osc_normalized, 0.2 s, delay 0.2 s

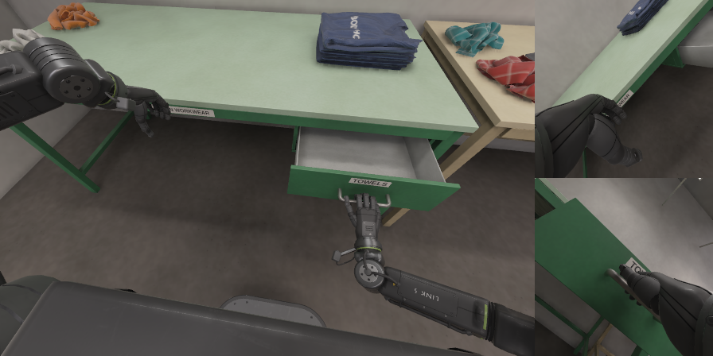R 464 -208 627, 81 0 -58, 58 1 81, 0, tips 54 80 67, 20 70 89, 4 71 94, -11 69 90, -28 79 90. L 487 335 862, 1 0 -100, -99 15 -1, 51, tips 12 -8 105, 18 -71 105, 3 -71 105, -11 -71 102, -23 -73 92. Base. Head 9 54. Camera 125 12 1205, 57 9 -81, 15 -99 0

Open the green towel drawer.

[-0.092, 0.004, 0.000, 0.000, 0.000, 0.000, 1.00, 0.000, 0.000, 0.000, 0.000, 0.000, 0.000, 0.000, 0.000, 0.000, 0.000, 0.000, 0.000, 0.000, 0.000, 0.000, 0.000, 0.000, 0.000, 0.000, 0.000, 0.000, -0.26, 0.000, 0.000, 0.000, 0.000, 0.000, 0.000, 0.000, 0.000, 0.000, 0.000, 0.000, 0.000, 0.000, 0.000, 0.000, 0.000, 0.000, 0.000, 0.000, 0.000]
